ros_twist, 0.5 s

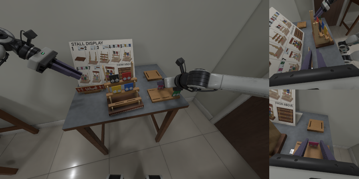R 598 -179 880, 73 16 -66, 21 -98 0, 53. L 544 301 972, 15 -69 -70, -98 -22 0, 20. Base. Head 1 44. Camera 152 1 1248, 72 1 -69, 1 -100 0

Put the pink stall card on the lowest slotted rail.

right_twist: {linear: {x: 0.022, y: 0.006, z: -0.056}, angular: {x: 0.00, y: 0.00, z: 0.00}}
right_gripper: {position: 0.053}
left_twist: {linear: {x: 0.000, y: 0.000, z: 0.000}, angular: {x: 0.00, y: 0.00, z: 0.00}}
left_gripper: {position: 0.020}
cmd_vel: {linear: {x: 0.000, y: 0.000}, angular: {z: 0.000}}
head: {pan: 0.00, tilt: 0.00}
